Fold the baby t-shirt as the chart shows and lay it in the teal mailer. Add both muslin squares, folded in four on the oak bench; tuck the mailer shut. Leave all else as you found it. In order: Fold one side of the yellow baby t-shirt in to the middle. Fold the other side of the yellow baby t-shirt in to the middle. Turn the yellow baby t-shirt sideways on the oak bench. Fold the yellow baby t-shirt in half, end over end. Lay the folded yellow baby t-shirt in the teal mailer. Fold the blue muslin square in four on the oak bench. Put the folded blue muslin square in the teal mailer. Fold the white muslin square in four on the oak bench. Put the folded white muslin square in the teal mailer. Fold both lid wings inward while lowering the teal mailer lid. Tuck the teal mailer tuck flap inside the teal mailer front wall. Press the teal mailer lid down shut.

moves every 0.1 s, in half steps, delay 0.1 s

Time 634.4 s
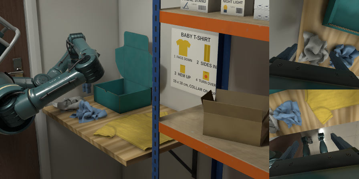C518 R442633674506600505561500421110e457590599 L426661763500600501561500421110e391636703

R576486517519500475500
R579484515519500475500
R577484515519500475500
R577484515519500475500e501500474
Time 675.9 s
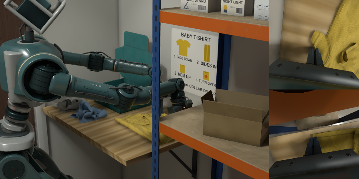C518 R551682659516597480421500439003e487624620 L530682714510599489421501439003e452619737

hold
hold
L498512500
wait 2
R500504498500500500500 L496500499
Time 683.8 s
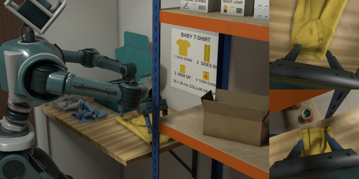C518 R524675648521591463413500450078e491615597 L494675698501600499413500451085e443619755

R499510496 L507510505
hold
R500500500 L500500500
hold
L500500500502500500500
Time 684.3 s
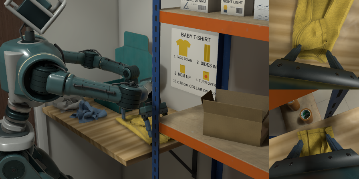C518 R524677647521590462413500451078e491615597 L495677699500600500413500452085e444619754

hold
hold
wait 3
R500502500 L500502500
L500504500
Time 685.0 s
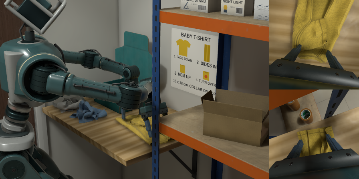C518 R524677647521590462413500451078e491615597 L495677699500600500413500452085e444619754

R500502498 L500504500
L500504500
L500504500
R500502500 L500504500
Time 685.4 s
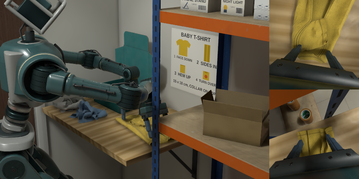C518 R524678647521590462413500451078e491615596 L495678699500600500413500452085e444620754

L500504500
R500502500 L500504500
R500502500 L500504500
L500504500
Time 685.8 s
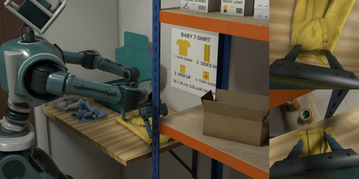C518 R524678647521590462413500451078e491616596 L495679699500600500413500452085e444620754

R500502498 L500504500
hold
L500502500
hold
R502500500
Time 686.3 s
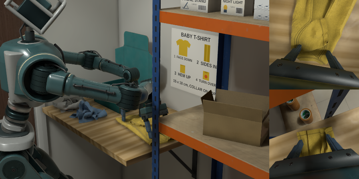C518 R524678647521590462413500451078e491616596 L495680699500600500413500452085e444620754

hold
hold
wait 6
R500504498 L500502500
R501508496 L500506500
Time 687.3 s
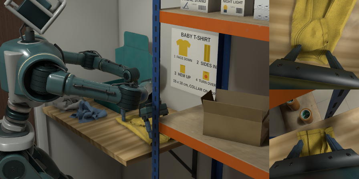C518 R524679647521590462413500451078e491616596 L495680699500600500413500452085e444620754

R501508496 L500510500
R502506498 L500510500
R502504498 L500508500
L500506500
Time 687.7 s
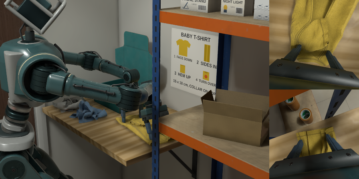C518 R524680646521590462413500451078e490616596 L495682699500600500413500452085e443621753

R500502500 L500506500
R500502500
R500504498
hold
hold
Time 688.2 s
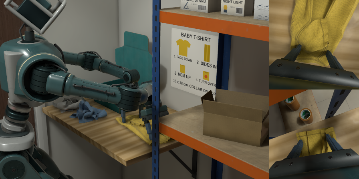C518 R524680646521590462413500451078e490617596 L495682699500600500412501452085e443621753

L498506500
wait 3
R500504498498500500500 L500504500498500502500
R500504498498502500500 L500504500498502502500
R496504499500506500500 L504504503500506502500
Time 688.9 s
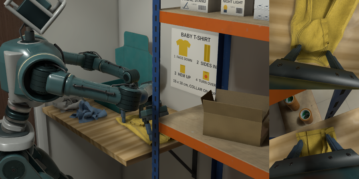C518 R524681646521590461412500452078e490617596 L495682699500600500412500452085e443621754

R493504497502510500500 L507504505502508502500
R489504496504512503500 L511504506502510502500
R487504495504512503500 L511504508500512502500
R485504495504514503500 L513504509502514502500
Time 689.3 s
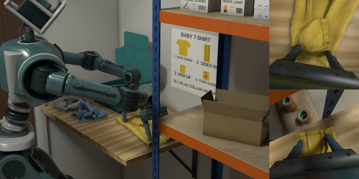C518 R522681645517591462409500459078e490617595 L497682700499600500409500459085e444621753

R485504495504516503500 L515504509502516500500
R483504495506516503500 L515504509502516500500
R481504494506516501500 L516504511502518502500
R480504496506518501500 L518504510502518502500
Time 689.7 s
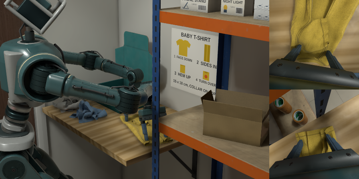C518 R519681644512592463405501470078e490618593 L500682702499600502404500470085e445620751

R478504498506520503500 L518504510502518500500
R476504499507522503500 L518504512504520501500
R474504499508522502500 L518504510504522501500
R473506501506522501500 L520504510504522501500
